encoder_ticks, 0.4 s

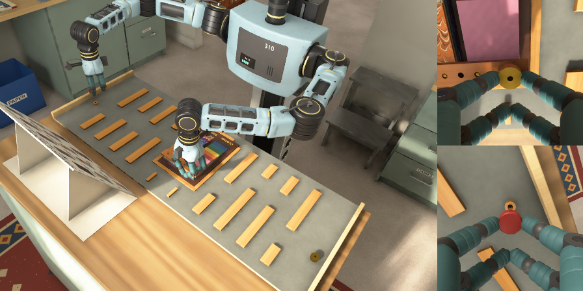R joints 108 72 -109 85 95 -88 128, 486 -451 81, 0 0 -100, -43 -90 0, 18, tips 18 -17 131, 19 18 131, -19 6 127, -19 -6 127. L joints 89 17 -88 71 -91 92 140, 545 58 66, 0 0 -100, 6 100 0, 17, tips 19 17 130, 19 -17 131, -19 -6 127, -19 7 127. Torso joints 655. Base. Camera 1045 509 862, -58 -40 -71, -62 78 6
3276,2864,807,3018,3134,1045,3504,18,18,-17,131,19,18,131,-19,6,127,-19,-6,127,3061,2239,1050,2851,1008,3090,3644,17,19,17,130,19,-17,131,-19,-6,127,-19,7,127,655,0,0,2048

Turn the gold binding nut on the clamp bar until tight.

3276,2865,807,3019,3134,1045,3504,3,18,-7,128,19,-1,123,-19,1,125,-19,-2,125,3062,2226,1049,2874,1009,3086,2965,2,19,6,127,19,-1,124,-19,-1,124,-19,2,125,655,0,0,2048
